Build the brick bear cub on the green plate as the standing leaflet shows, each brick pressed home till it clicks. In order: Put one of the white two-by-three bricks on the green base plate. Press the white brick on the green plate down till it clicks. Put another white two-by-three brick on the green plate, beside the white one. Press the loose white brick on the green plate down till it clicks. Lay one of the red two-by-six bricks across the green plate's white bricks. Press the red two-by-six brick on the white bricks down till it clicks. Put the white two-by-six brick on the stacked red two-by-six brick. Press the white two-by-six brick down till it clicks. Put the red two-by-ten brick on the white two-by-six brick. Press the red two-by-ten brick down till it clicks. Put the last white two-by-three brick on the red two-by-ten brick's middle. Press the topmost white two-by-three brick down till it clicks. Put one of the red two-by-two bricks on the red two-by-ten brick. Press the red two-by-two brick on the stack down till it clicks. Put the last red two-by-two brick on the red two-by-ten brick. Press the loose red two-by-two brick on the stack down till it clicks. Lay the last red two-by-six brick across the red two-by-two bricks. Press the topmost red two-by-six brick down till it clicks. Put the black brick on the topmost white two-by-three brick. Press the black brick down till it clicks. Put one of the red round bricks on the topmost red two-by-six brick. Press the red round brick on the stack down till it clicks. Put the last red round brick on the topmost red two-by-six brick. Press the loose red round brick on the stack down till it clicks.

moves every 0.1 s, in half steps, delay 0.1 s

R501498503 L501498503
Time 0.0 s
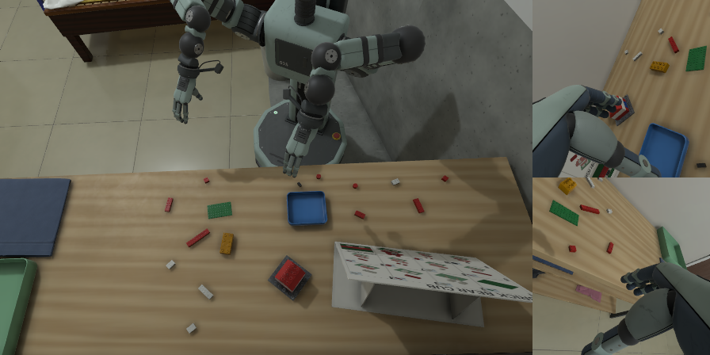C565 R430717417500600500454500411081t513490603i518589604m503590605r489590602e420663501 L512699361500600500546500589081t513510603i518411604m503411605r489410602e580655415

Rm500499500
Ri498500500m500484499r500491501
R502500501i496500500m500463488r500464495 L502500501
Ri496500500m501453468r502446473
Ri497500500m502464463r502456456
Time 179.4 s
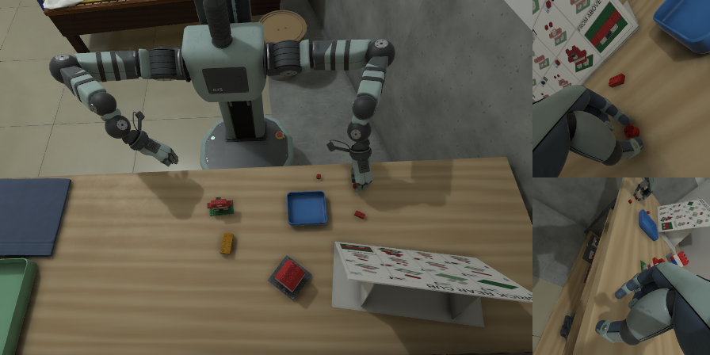C565 R407743384504600498594495466021t512515605i513562605m505537562r492534555e334693440 L563756364500600495478505597010t513477603i513446605m505463561r492466554e581700452

Lt500503501i500498501m500500503r500500502
Lt500500501i500501501
Lt500498501i500502501
Li500505500m500500501
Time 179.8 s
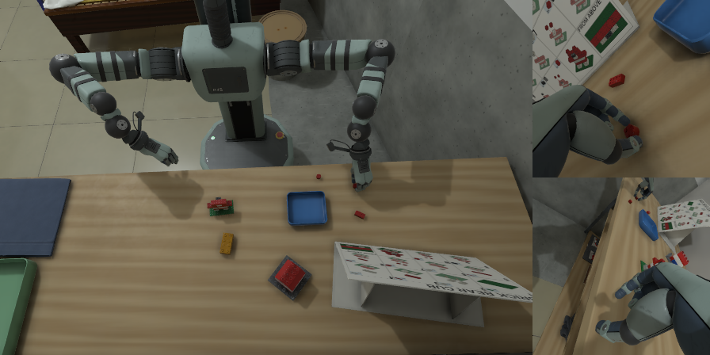C565 R407743384504600498594495466021t512515605i513562605m505537562r492534555e334693440 L563756364501600495478505597009t513476604i513446605m505464561r492466555e581700453

Lt500496500
Lt500498499
Lt500494498i501506498m500500498r500500498
L499496502m500500497
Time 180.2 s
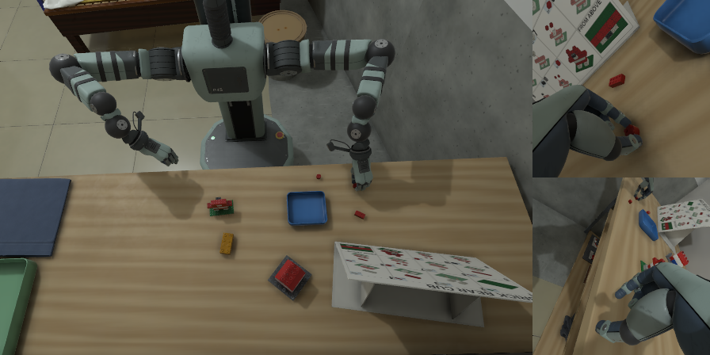C565 R407743384505600498594495466021t512515605i513562605m505537562r492534555e334693440 L563756364501600495478505597006t513474605i513449606m505464562r492466556e581700453

L497480501t500494499i501507498r500500497
L488462501m500500497e495486491
L456458494500502500500r500500498e488466474
L419464488501504498500m500500497r500500498
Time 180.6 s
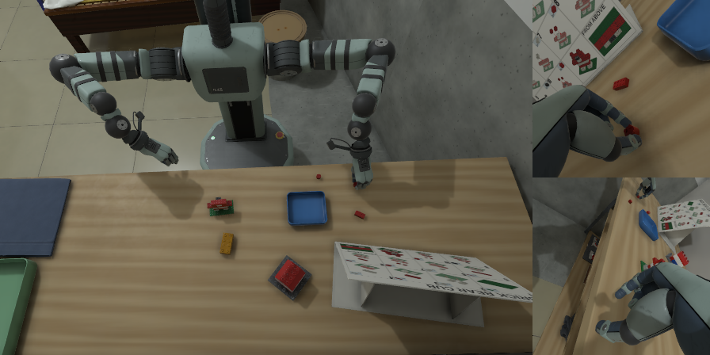C565 R407743384504600498594495466021t512515605i513562605m505537562r492534555e334693440 L562752364500600495478505597005t513474604i513450605m505463559r492466553e581699452

L395472483
L386480483500504500500
L384484482499504502500i501505498m500500499r500499498
L386484483
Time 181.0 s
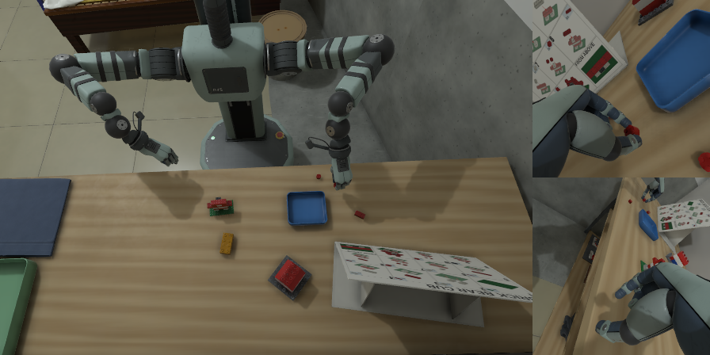C565 R407743384504600498594495466021t512515605i513562605m505537562r492534555e334693440 L539746360501600495481505598005t513474605i513450605m506463557r492466551e570680437

L386484483499502502500
L386484483499504502500
L388484484
L388484484500504500500
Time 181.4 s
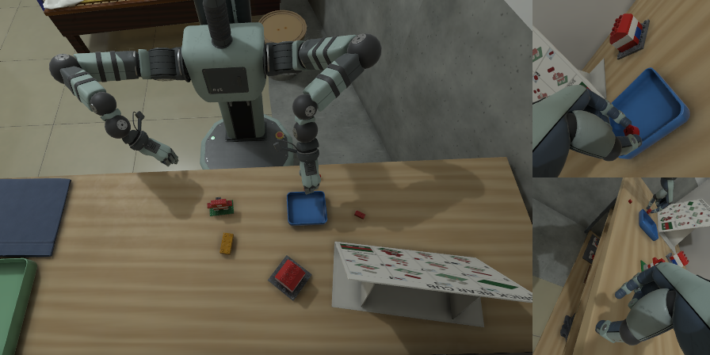C565 R407743384504600498594495466021t512515605i513562605m505537562r492534555e334693440 L518743356501600495483505598005t512474605i513450605m506463556r492465549e557671426

L388484484
L388484484499504502500
L390484485t501493498
L390484485499504502500
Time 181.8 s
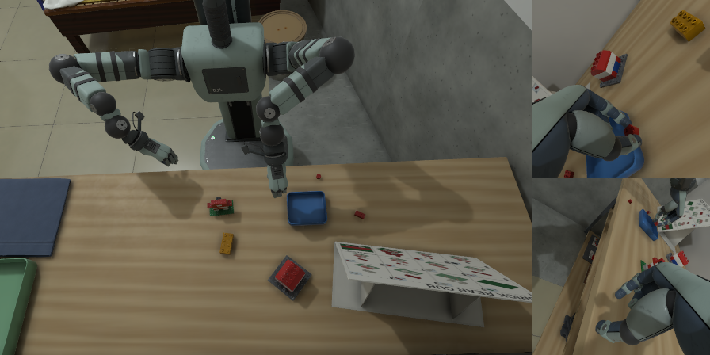C565 R407743384505600498594495466021t512515605i513562605m505537562r492534555e334693440 L494740352501600495485505599005t512474605i513450605m506463556r492465549e537663416

L390484485e404500469
L393484486500504500500
L404490487
L418494489499502502500
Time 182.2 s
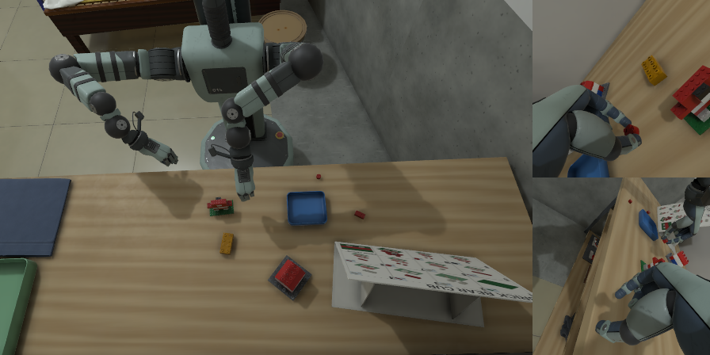C565 R407743384505600498594495466021t512515605i513562605m505537562r492534555e334693440 L471737349501600495487505599005t513473604i513449605m506463556r492465549e516662410

L441504494499502502500
L462512495
L483510498
hold
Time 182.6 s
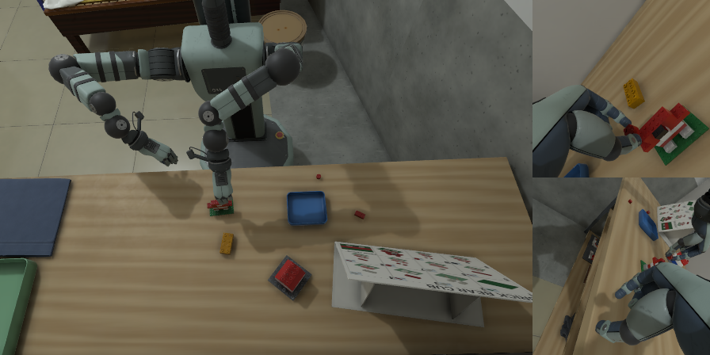C565 R407743384505600498594495466021t512515605i513562605m505537562r492534555e334693440 L457737346500600495488505599005t513473604i513449605m506463556r492465549e503664408

hold
hold
hold
L504498500500502500500
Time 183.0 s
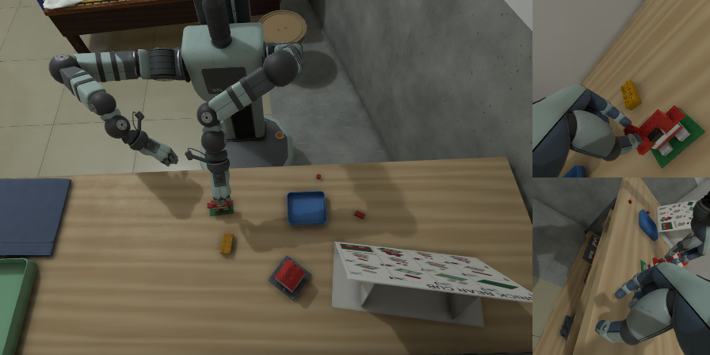C565 R407743384505600498594495466021t512515605i513562605m505537562r492534555e334693440 L456738346500600495488505599005t513473604i513449605m506463556r492465549e503664408

hold
hold
hold
L503506504500498500500
L502510505498496499500
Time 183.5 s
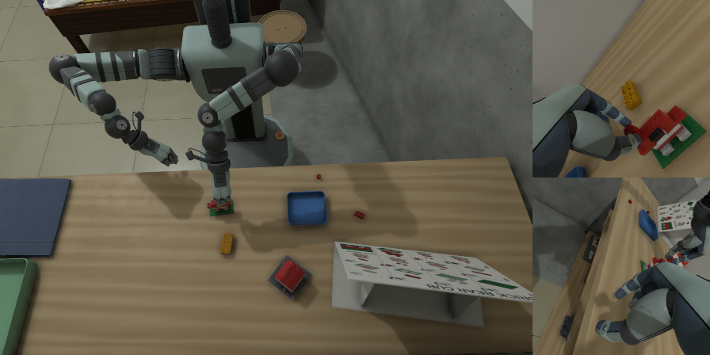C565 R407743384505600498594495466021t512515605i513562605m505537562r492534555e334693440 L456738346500600495489505599005t513473604i513449605m506463556r492465549e503664407

L500510504498496499500
L499506502500498500500
L501504503
L503502504
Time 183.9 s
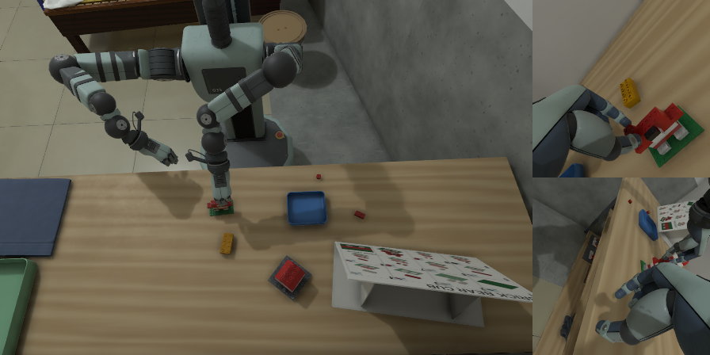C565 R407743384505600498594495466021t512515605i513562605m505537562r492534555e334693440 L456740346501600495487505599005t513473604i513449605m506463556r492465549e502665407

hold
L502500501
hold
hold
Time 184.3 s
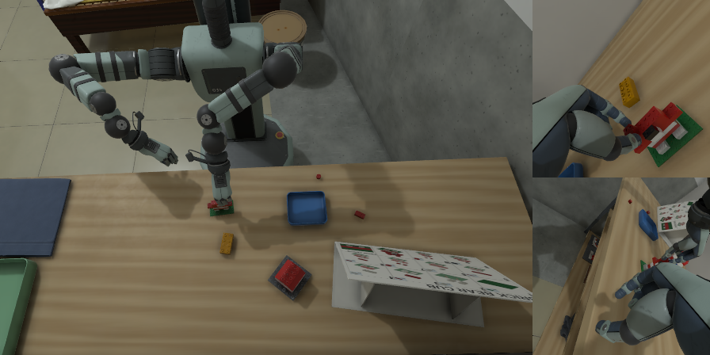C565 R407743384505600498594495466021t512515605i513562605m505537562r492534555e334693440 L456740346501600495487505599005t513473604i513449605m506463556r492465549e502665407

L501498503t502494499
L501496503
L502496501500498500500
L502498501500496500500
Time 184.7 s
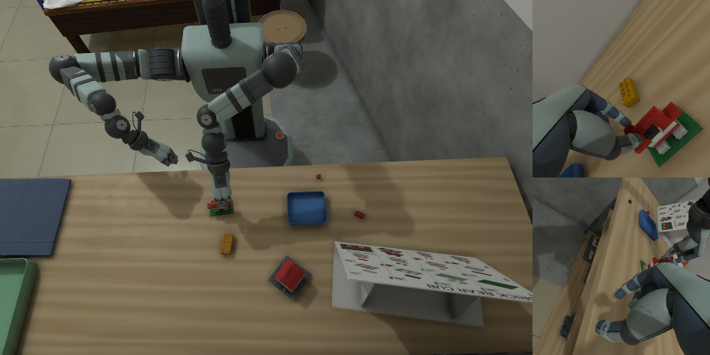C565 R407743384505600498594495466021t512515605i513562605m505537562r492534555e334693440 L456740346501600495486505599005t514473605i513449605m506463556r492465549e502665407

L502500501
L502502501
hold
hold
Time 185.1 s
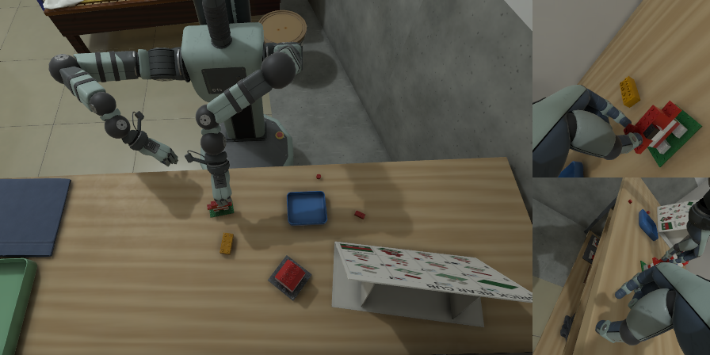C565 R407743384505600498594495466021t512515605i513562605m505537562r492534555e334693440 L456740346501600495485505599005t514473605i513449605m506463556r492465549e501665407

L501498503500498500500
L502496501500496500500
L502496501499490502500
L502498501497486501500
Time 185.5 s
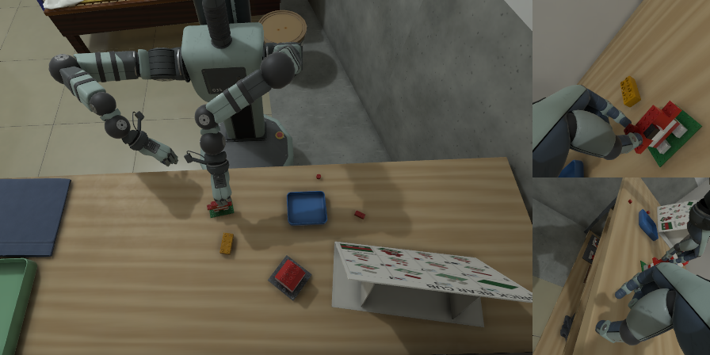C565 R407743384505600498594495466021t512515605i513562605m505537562r492534555e334693440 L456740346501600495483505598005t514473605i513449605m506463556r492465549e500665407

L501500503500490500500t499494498
L501502503
hold
hold
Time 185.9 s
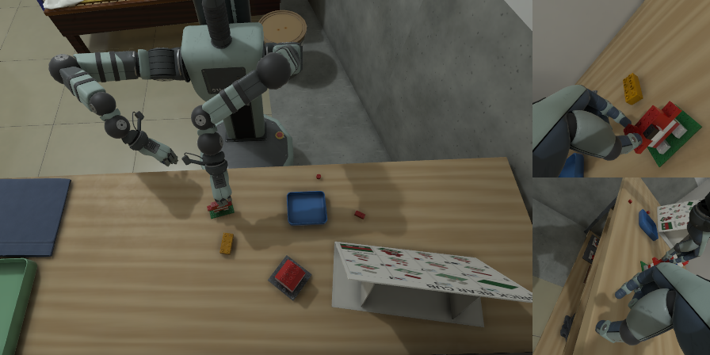C565 R407743384505600498594495466021t512515605i513562605m505537562r492534555e334693440 L456740346501600495477505597005t513473604i513449605m506463556r492465549e498666407

Lt500495499i500504499
Lt500498500i500501500
L503498504t500501500i500499500
hold
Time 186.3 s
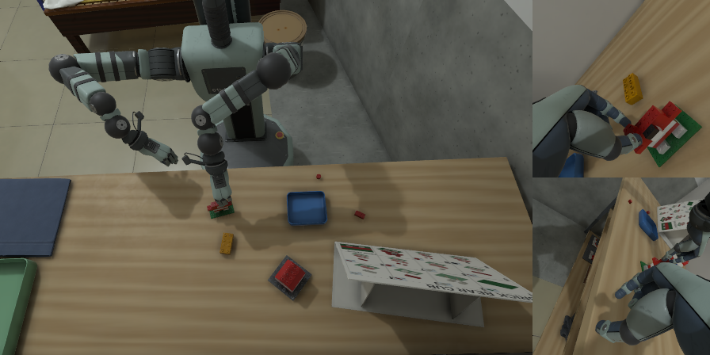C565 R407743384505600498594495466021t512515605i513562605m505537562r492534555e334693440 L456740346501600495477505597005t513474605i513448605m506463556r492465549e498666407

L502494501t500501500i500499500
L503488499t500501500
L504484495504500506500t500503500i500497500
L508486488510500511500t500507500i500493500m500500502r500501502
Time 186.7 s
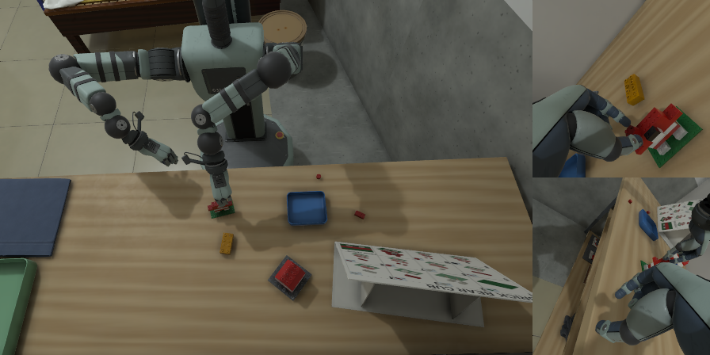C565 R407743384505600498594495466021t512515605i513562605m505537562r492534555e334693440 L456739346501600496477504597007t513475605i513447605m506463556r492465549e498665407

L513492473512500512500t500508500i500491500m500499503r500501504
L513498464508500511500r500501504
L510500476504500506500m500500504r500500504
hold
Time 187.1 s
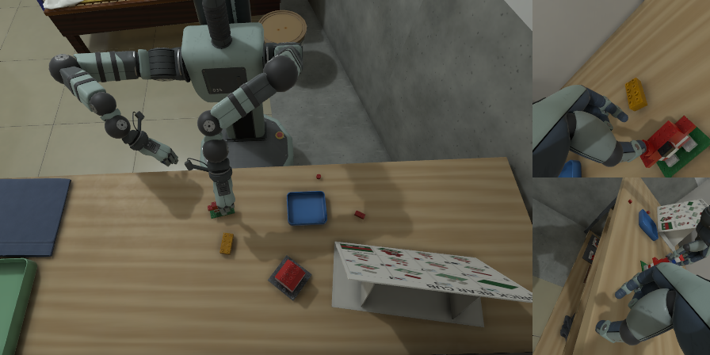C565 R407743384505600498594495466021t512515605i513562605m505537562r492534555e334693440 L458738340492600503477495597020t513483605i513438605m506463559r492466553e503667405

L502498501500500500500m500501503r500500502
hold
hold
hold
hold
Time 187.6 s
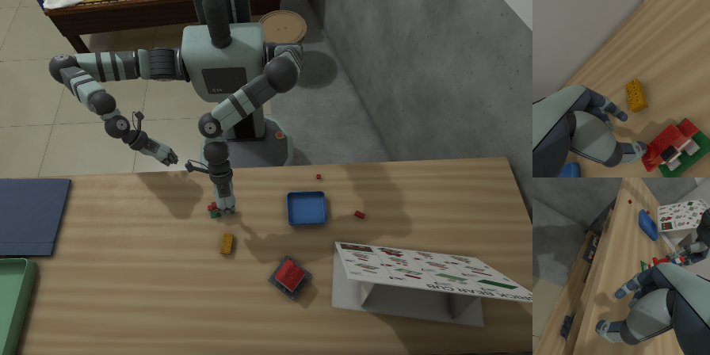C565 R407743384505600498594495466021t512515605i513562605m505537562r492534555e334693440 L458738340492600503477495597020t513483605i513438605m506464562r492466555e503667405

hold
L500500504
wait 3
L504500502
L506504501
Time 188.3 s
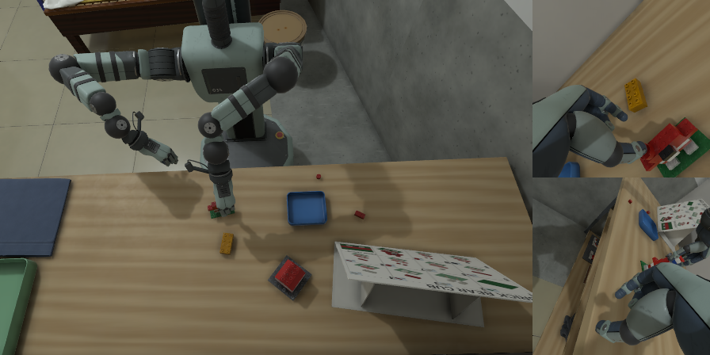C565 R407743384505600498594495466021t512515605i513562605m505537562r492534555e334693440 L458738340492600503477495597020t513483605i513438605m506464562r492466555e502667405

L506512501
L505518504t499501500
L505524504502500501500
L505528504500500500500
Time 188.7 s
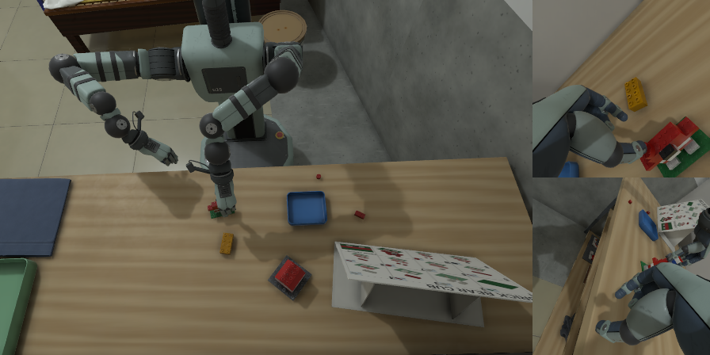C565 R407743384505600498594495466021t512515605i513562605m505537562r492534555e334693440 L458739340492600503477496597020t514483604i513438605m506464562r492466555e503668405

L505528504493500497500
L504528506487500494500e499512493
L505528504489500495500t498502501e499512493
hold
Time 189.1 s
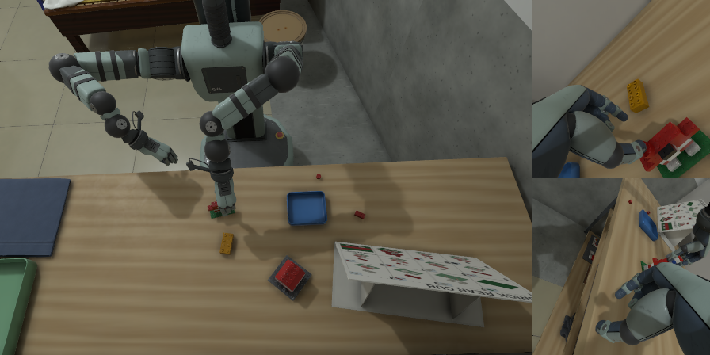C565 R407743384505600498594495466021t512515605i513562605m505537562r492534555e334693440 L458738340493600497476502597019t514482604i513438605m506464562r492466555e504668405

Lt497503501
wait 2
L504522500t496504502
L503514499
L503506499
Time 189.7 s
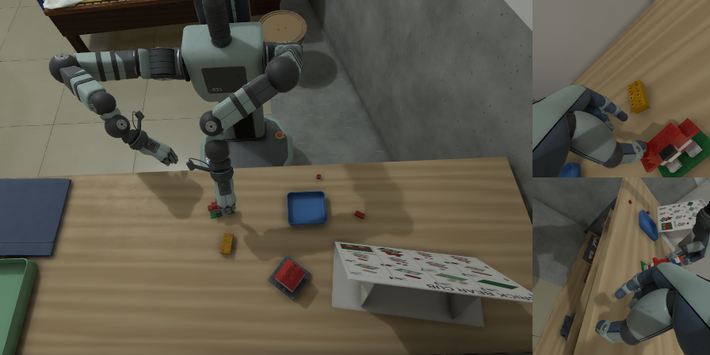C565 R407743384505600498594495466021t512515605i513562605m505537562r492534555e334693440 L458738340493600497476502597021t513484605i513438605m506464562r492466555e504668405

L502500501
L502496501t496502500
L505490504t498497500i499502500
L515486510498502499500t501493499i500502500
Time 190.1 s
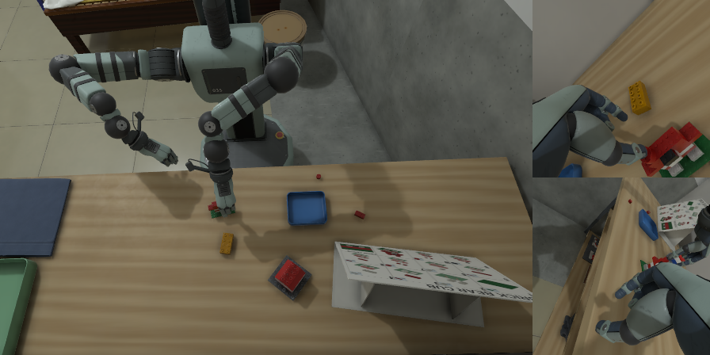C565 R407743384505600498594495466021t512515605i513562605m505537562r492534555e334693440 L459738339494600497477502597023t510486606i513438605m506464562r492466555e503667405

L531486515498506499500t503489498i501506499m500500498r500500498
L556496527498510499500t502497499i500502500m499500500r500501500
L580504536498514499500r500500501
L595510543501518498500m500500501r500500501
